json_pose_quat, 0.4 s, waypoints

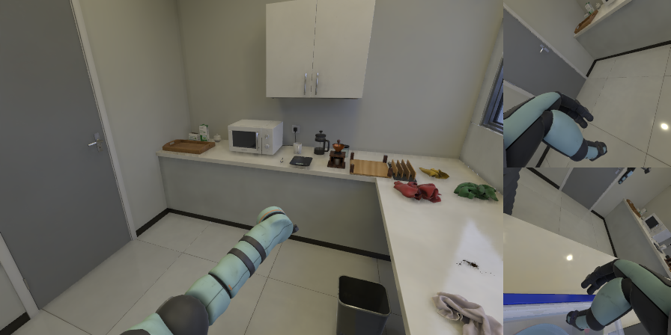R 343 -430 862, -5 -6 -100, 62 78 -8, 38, tips 13 14 105, 18 64 105, 3 64 106. L 647 259 957, 2 1 -100, -46 -89 -2, 34, tips 13 -16 105, 18 -63 106, 3 -62 105. Base. Camera 112 34 1481, 86 36 -37, 38 -92 -2
{"right": {"position": [0.343, -0.430, 0.862], "rotation": [0.015, -0.328, -0.944, 0.039], "gripper": 0.038, "thumb": [0.013, 0.014, 0.105], "index": [0.018, 0.064, 0.105], "middle": [0.003, 0.064, 0.106]}, "left": {"position": [0.647, 0.259, 0.957], "rotation": [0.006, -0.972, 0.235, -0.009], "gripper": 0.034, "thumb": [0.013, -0.016, 0.105], "index": [0.018, -0.063, 0.106], "middle": [0.003, -0.062, 0.105]}, "base": [0.000, 0.000, 0.000]}

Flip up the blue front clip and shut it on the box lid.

{"right": {"position": [0.344, -0.428, 0.843], "rotation": [0.016, -0.328, -0.944, 0.042], "index": [0.018, 0.065, 0.105]}, "left": {"position": [0.647, 0.260, 0.957], "rotation": [0.006, -0.972, 0.235, -0.007], "index": [0.017, -0.062, 0.105], "middle": [0.003, -0.063, 0.105]}, "base": [0.000, 0.000, 0.001]}
